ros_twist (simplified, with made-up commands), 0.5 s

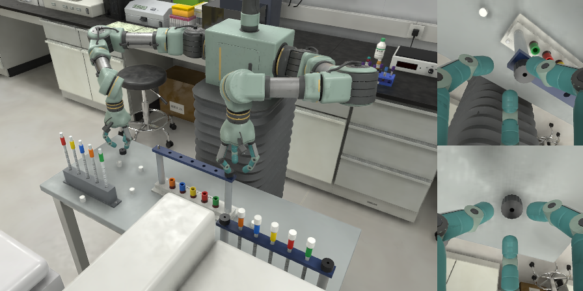R 383 -336 49, 0 1 -100, -18 -98 -1, 38, tips 0 -27 146, 23 14 146, -23 13 147. L 466 195 212, 0 1 -100, 91 -42 0, 38, tips 0 27 147, 23 -14 147, -23 -13 147. Base. Camera 1181 557 831, -71 -42 -57, -51 86 1

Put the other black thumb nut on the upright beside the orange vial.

right_twist: {linear: {x: -0.001, y: -0.001, z: -0.004}, angular: {x: 0.00, y: 0.00, z: 0.00}}
right_gripper: {position: 0.038}
right_thumb: {thumb_x: 0.000, thumb_y: 0.000, thumb_z: 0.000}
right_index: {index_x: 0.000, index_y: 0.000, index_z: 0.000}
right_middle: {middle_x: 0.000, middle_y: 0.000, middle_z: 0.000}
left_twist: {linear: {x: 0.002, y: -0.027, z: -0.004}, angular: {x: -0.02, y: 0.01, z: 0.04}}
left_gripper: {position: 0.038}
left_thumb: {thumb_x: 0.000, thumb_y: 0.000, thumb_z: 0.000}
left_index: {index_x: 0.000, index_y: 0.000, index_z: 0.000}
left_middle: {middle_x: 0.000, middle_y: 0.000, middle_z: 0.000}
cmd_vel: {linear: {x: 0.000, y: 0.000}, angular: {z: 0.000}}
